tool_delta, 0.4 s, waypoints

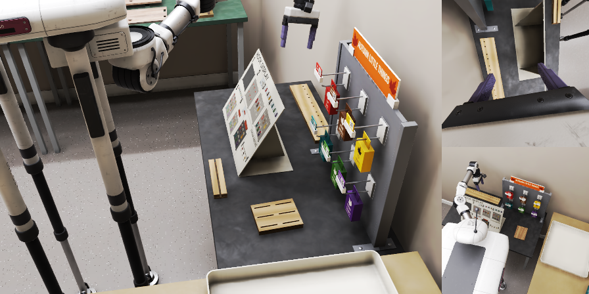R 230 709 1453, -15 95 -27, -95 -21 -22, 90. Base. Camera 1769, -3 62 78, 100 5 0

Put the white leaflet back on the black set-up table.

done
